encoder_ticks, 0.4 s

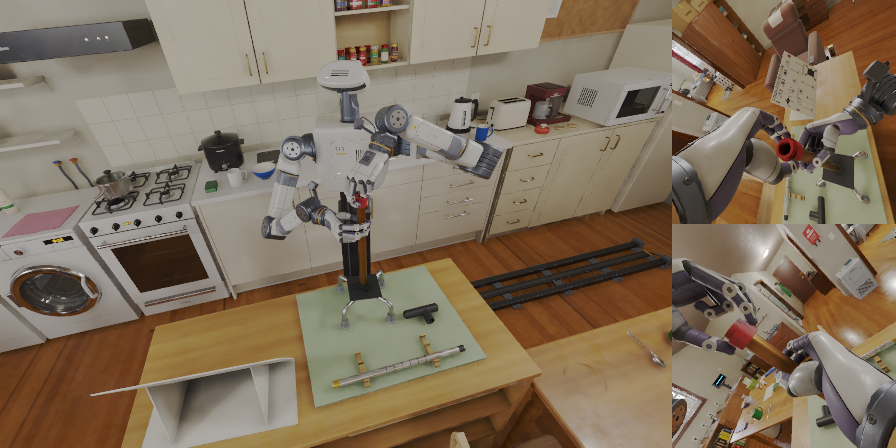R joints 20 22 -29 130 36 -41 91, 482 29 379, 7 100 -1, 100 -7 1, 0, tips 19 45 122, 24 59 122, 4 55 120, -11 44 61, -22 39 60. L joints 97 29 -61 105 85 -87 30, 490 13 474, 1 0 -100, -68 73 0, 32, tips 18 -22 125, 24 -70 126, 6 -68 125, -10 -42 57, -22 -42 51. Torso joints 823. Base. Camera 1212 -19 927, -80 -5 -59, -1 100 -8
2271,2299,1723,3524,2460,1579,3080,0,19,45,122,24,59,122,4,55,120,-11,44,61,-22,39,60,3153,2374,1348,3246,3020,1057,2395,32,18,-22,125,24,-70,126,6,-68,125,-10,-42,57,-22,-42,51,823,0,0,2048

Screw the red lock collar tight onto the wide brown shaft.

2268,2305,1725,3524,2469,1588,3077,40,16,20,124,24,77,125,5,77,124,-10,41,65,-21,39,60,3189,2358,1366,3197,3046,1028,2377,39,18,-19,124,24,-74,126,6,-72,125,-10,-41,57,-22,-42,52,823,0,0,2048
